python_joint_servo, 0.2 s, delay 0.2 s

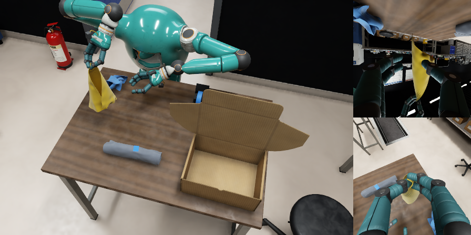R joints 162 48 -86 84 -94 106 -3, 566 -89 369, 63 -31 -71, -43 -90 1, 0, tips 0 -6 143, 12 -2 142, -12 4 144. L joints 106 91 -67 141 -119 20 132, 458 37 164, 44 -83 -35, 88 47 0, 39, tips 0 29 146, 12 -28 147, -12 -27 147. Torso joints 351. Base. Camera 1321 470 1184, -58 -15 -80, -25 97 1
right.servo_j([2.825, 0.846, -1.507, 1.471, -1.635, 1.848, -0.059])
right.gripper.move(0.000)
right.move_thumb(0.000, -0.006, 0.143)
right.move_index(0.012, -0.002, 0.142)
right.move_middle(-0.012, 0.004, 0.144)
left.servo_j([1.843, 1.589, -1.172, 2.460, -2.084, 0.346, 2.307])
left.gripper.move(0.039)
left.move_thumb(0.000, 0.029, 0.146)
left.move_index(0.012, -0.028, 0.147)
left.move_middle(-0.012, -0.027, 0.147)
torso.move(0.351)
base.move(0.000, 0.000, 0.000)

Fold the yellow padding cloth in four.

right.servo_j([2.825, 0.846, -1.507, 1.471, -1.634, 1.849, -0.061])
right.move_thumb(0.000, 0.014, 0.131)
right.move_index(0.012, -0.011, 0.138)
right.move_middle(-0.012, -0.011, 0.137)
left.move_thumb(0.000, 0.028, 0.146)
left.move_index(0.012, -0.027, 0.147)
left.move_middle(-0.012, -0.028, 0.147)
